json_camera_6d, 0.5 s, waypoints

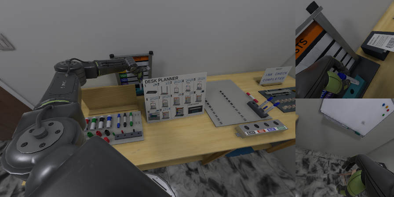R 788 227 117, 0 68 73, 93 26 -24, 46, tips 15 16 124, 24 77 126, 7 77 126, -10 40 66, -22 39 60. L -57 -140 818, 2 67 75, -25 73 -64, 7, tips 15 -35 124, 24 -56 125, 6 -58 125, -10 -43 56, -22 -41 51. Base. Head 34 48. Camera 655, 0 -67 -74
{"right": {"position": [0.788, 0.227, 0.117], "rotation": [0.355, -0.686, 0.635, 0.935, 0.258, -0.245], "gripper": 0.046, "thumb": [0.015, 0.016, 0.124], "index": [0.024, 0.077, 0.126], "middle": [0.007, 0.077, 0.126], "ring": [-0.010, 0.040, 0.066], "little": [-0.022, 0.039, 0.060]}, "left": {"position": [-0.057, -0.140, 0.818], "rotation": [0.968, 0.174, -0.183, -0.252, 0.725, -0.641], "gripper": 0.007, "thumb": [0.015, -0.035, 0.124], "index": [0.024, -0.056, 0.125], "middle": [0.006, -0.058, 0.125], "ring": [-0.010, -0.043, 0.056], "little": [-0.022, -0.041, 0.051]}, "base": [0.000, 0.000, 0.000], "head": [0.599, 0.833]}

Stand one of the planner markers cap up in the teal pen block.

{"right": {"position": [0.787, 0.227, 0.117], "rotation": [0.362, -0.686, 0.632, 0.932, 0.262, -0.249], "gripper": 0.047, "thumb": [0.014, 0.016, 0.124], "index": [0.024, 0.077, 0.126], "middle": [0.006, 0.077, 0.126], "ring": [-0.010, 0.040, 0.066], "little": [-0.021, 0.039, 0.060]}, "left": {"position": [-0.057, -0.131, 0.830], "rotation": [0.967, 0.176, -0.182, -0.252, 0.732, -0.633], "gripper": 0.000, "thumb": [0.016, -0.048, 0.120], "index": [0.022, -0.048, 0.123], "middle": [0.006, -0.052, 0.122], "ring": [-0.010, -0.043, 0.056], "little": [-0.021, -0.041, 0.052]}, "base": [0.000, 0.000, 0.000], "head": [0.599, 0.833]}
